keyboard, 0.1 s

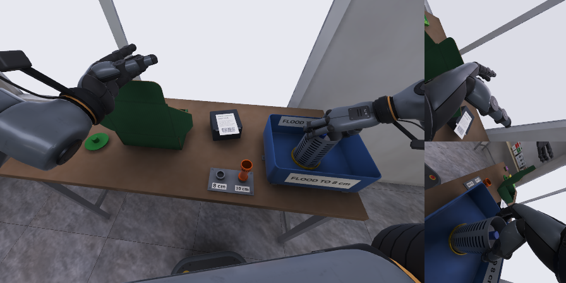R 350 400 348, 3 93 36, -100 0 10, 83, tips 18 -2 123, 28 96 125, 6 97 125, -14 43 56. L -146 164 352, 77 -14 62, 57 -26 -78, 96, tips 17 13 122, 29 -106 123, 6 -107 125, -18 -107 121. Base. Camera 570, 0 78 62, 100 0 0

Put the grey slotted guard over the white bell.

R> f1 x15
